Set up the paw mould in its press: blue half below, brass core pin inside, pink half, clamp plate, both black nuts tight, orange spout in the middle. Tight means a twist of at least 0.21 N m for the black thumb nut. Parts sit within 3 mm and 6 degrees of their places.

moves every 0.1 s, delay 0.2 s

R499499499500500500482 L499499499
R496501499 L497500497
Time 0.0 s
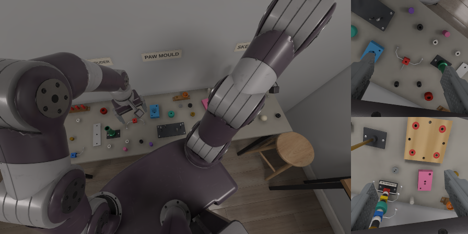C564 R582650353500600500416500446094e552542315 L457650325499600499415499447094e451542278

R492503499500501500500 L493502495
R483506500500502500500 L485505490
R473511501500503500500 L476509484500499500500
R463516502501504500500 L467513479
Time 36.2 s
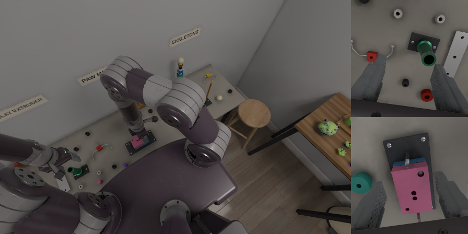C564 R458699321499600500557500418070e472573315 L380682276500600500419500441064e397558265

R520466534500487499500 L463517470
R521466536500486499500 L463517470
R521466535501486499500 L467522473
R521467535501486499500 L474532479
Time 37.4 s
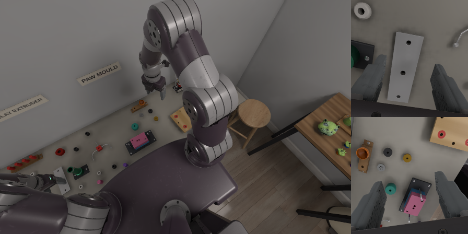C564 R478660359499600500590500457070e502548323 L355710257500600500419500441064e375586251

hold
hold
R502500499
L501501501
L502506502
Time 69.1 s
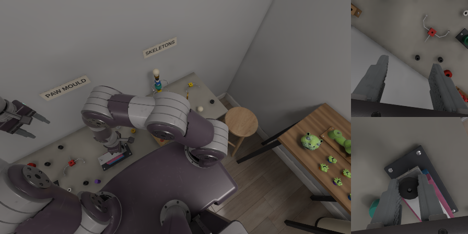C564 R430706302501600500499500400026e459584297 L370640306501600500451500413058e412544266

R502499499500555500500
R502499499500555500500
R502499499500554500500
R502499499500554500500
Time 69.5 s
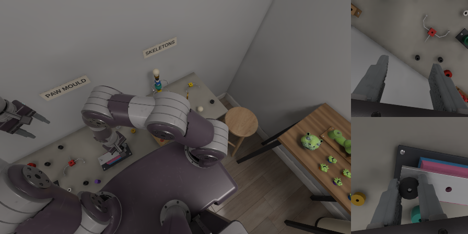C564 R430706302501600500426500433026e459585297 L370640306501600500451500413058e412544266

R502499499500554500500
R502499499500555500500
R501499499500555500500
R501499499500554500500
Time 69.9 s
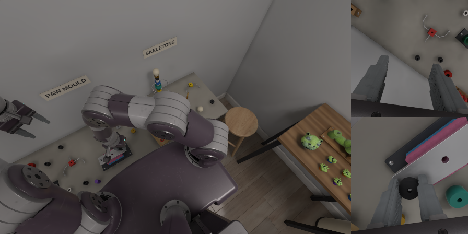C564 R430706302500600500400500509026e459584297 L370640306501600500451500413058e412544266

R501499499500554500500
R501499499500554500500
R501499499500553500500
R501499499500543500500
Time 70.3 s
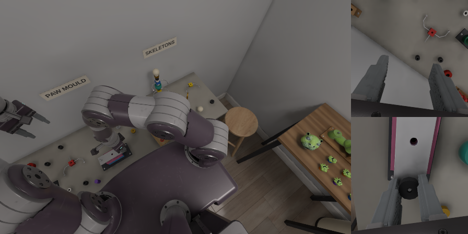C564 R430706302500600500439500580026e458584297 L370640306501600500451500413058e412544266

R501499499500531500500
R501499499500516500500
R501499499500505500500
hold
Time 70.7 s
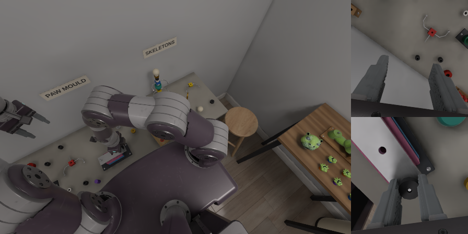C564 R430706302500600500492500600026e458584297 L370640306501600500451500413058e412544266

hold
R501499499500500500510
R501499499500500500509
hold
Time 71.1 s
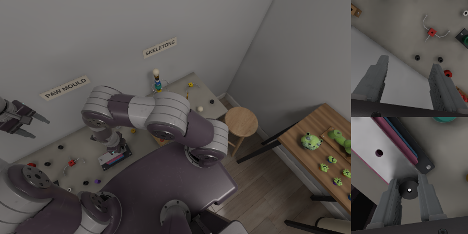C564 R430706302500600500494500600028e458584297 L370640306501600500451500413058e412544266

hold
R502499500500498500500
R502499500500489500500
R501499500500477500500
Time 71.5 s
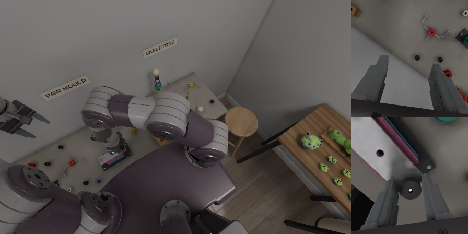C564 R430706302500600500493500600035e458584297 L370640306501600500451500413058e412544266

R501499500500464500500
R501499500500454500500
R501499500500449500500
R501499500500448500500
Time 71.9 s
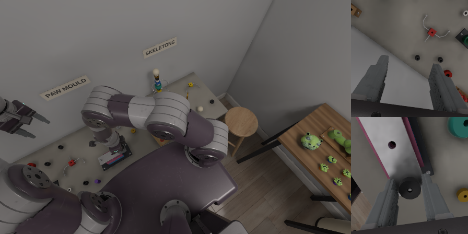C564 R430706302500600500445500584035e458584297 L370640306501600500451500413058e412544266

R501500499499448500500
R502500499499449500500
R502499500500449500500
R501499500500448500500
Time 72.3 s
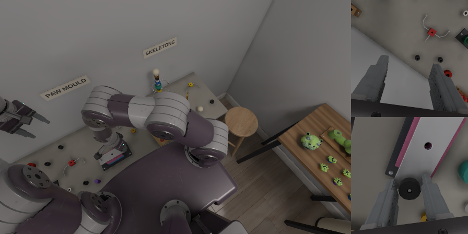C564 R430706302500600499402500520035e458585298 L370640306501600500451500413058e412544266

R501499500500448500500
R501499500500448500500
R501499499500449500500
R501499499500449500500
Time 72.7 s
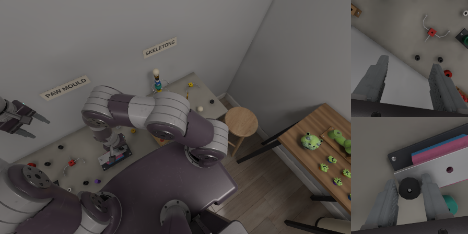C564 R430706302501600500416500445035e458585298 L370640306501600500451500413058e412544266

R501499500500449500500
R502499500500449500500
R502499500500449500500
R501499500500448500500
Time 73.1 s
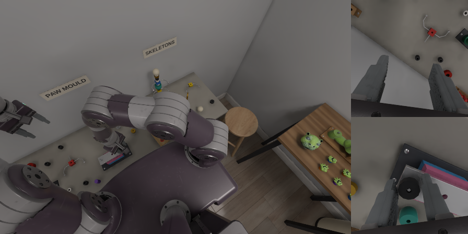C564 R430706302501600500479500402035e458585297 L370640306501600500451500413058e412544266

R501499500500449500500
R501500500500449500500
R501500500500448500500
R501499500500448500500
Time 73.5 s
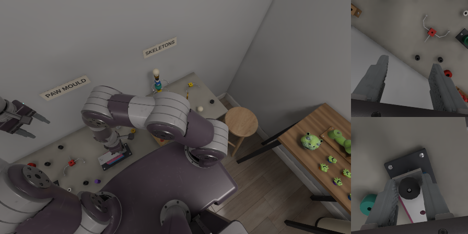C564 R430706302501600500555500416035e458585297 L370640306501600500451500413058e412544266

R501499499500449501500
R501499499500450501500
R502499500500459500500
R502499500500471500500
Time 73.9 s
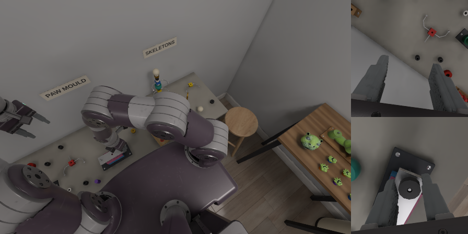C564 R430706302500600500598500479035e458585297 L370640306501600500451500413058e412544266

R501499500500485500500
hold
hold
R502499499500500500465
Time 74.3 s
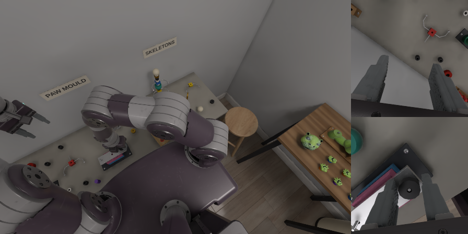C564 R430706302500600500600500506035e458584297 L370640306501600500451500413058e412544266

hold
hold
hold
R501499500500502500500
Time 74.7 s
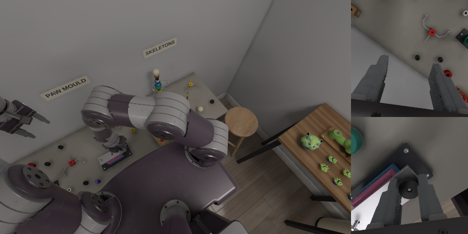C564 R430706302500600500600500506026e458584297 L370640306501600500451500413058e412544266

R501499500500511500500
R501499500500523500500
R501499500500536500500
R502499500500546500500
R502500500501551500500
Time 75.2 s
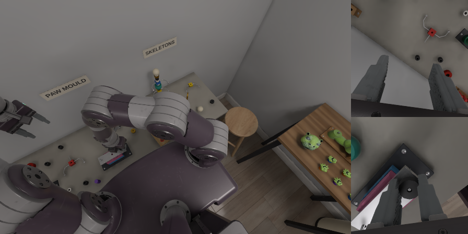C564 R430706302500600500598500482026e458585298 L370640306501600500451501413058e412544266

R502500500500551500500
R502500500500552500500
R502499500500552500500
R502499499500551500500
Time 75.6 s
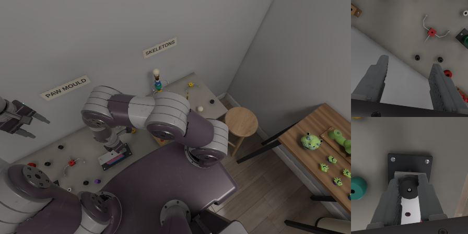C564 R430706302500600500558500419026e458585298 L370640306501600500451501413058e412544266

R502499499500551500500
R502499499500552500500
R502499499500552500500
R502499499500552500500
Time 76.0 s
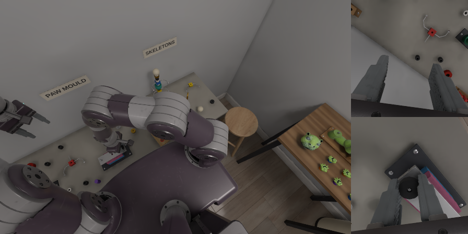C564 R430706302500600500484500401026e459585297 L370640306501600500451500413058e412544266

R502499499500552500500
R502500499500552500500
R502500499500552500500
R502499499500551500500
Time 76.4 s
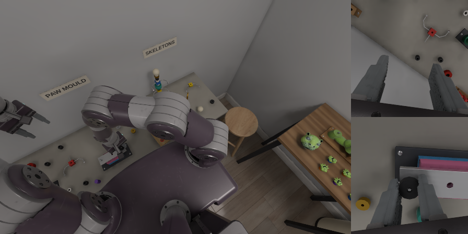C564 R430706302500600500419500442026e459585297 L370640306501600500451500413058e412544266

R502499499500551500500
R501499499500551500500
R501500499500552500500
R501500499500552500500
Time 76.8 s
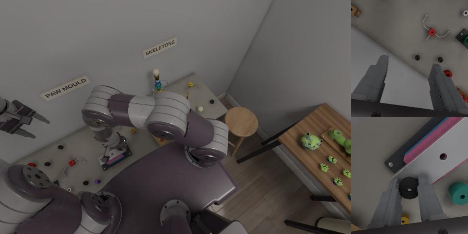C564 R430706302500600500401500516026e459584297 L370640306501600500451500413058e412544266

R501500499500551500500
R501500499500551500500
R501499499500550500500
R501499499500541500500
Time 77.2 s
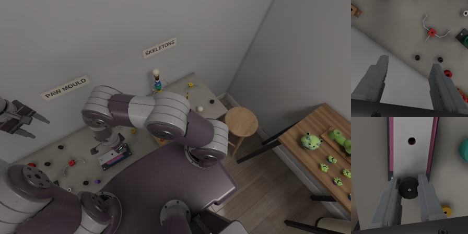C564 R430706302500600500442500581026e458585297 L370640306501600500451500413058e412544266

R501499499500530500500
R501499499500515500500
R501499499500505500500
hold
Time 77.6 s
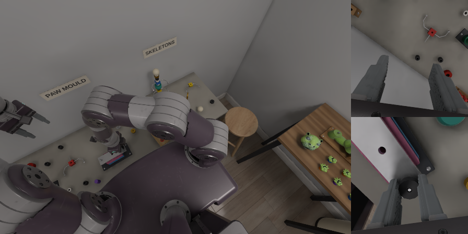C564 R430706302500600500492500600026e458585297 L370640306501600500451500413058e412544266

hold
R501499499500499500510
R501499499499499500509
hold
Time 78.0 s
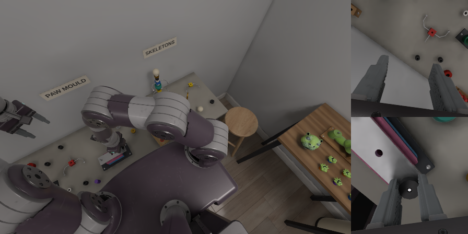C564 R430706302500600500494500600026e458585297 L370640306501600500451500413058e412544266

hold
R501500500500498500500
R501500500500489500500
R501499500500478501500
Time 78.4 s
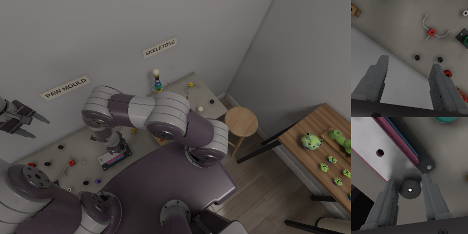C564 R430706302500600500493500600035e458585298 L370640306501600500451500413058e412544266

R502499500500465501500
R502499500501454500500
R501499500501449500500
R501499499500448500500
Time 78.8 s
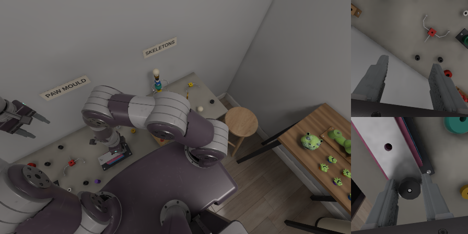C564 R430706302500600500454500589035e458585297 L370640306501600500451500413058e412544266

R501499499500448500500
R501499500500448500500
R501499500500448500500
R501499500500448500500
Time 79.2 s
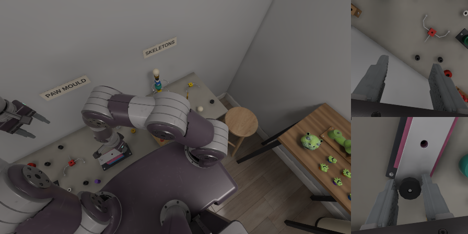C564 R430706302500600500405500530035e458585297 L370640306501600500451500413058e412544266

R501499500500449500500
R502499500500449500500
R502499499500449500500
R501499499500449500500
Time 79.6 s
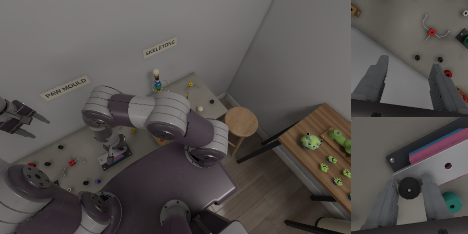C564 R430706302500600500412500453035e459585298 L370640306501600500451500413058e412544266

R501500500500448500500
R501500500501448500500
R501499500501449500500
R501499500500449500500
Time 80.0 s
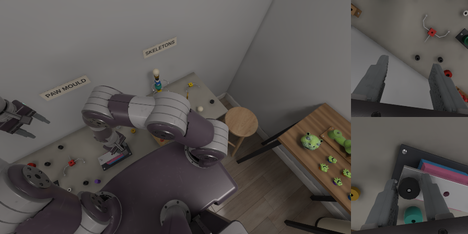C564 R430706302500600500470500404035e458585297 L370640306501600500451500413058e412544266

R502499500500449500500
R502499500500448500500
R501499499500449500500
R501499499500449500500
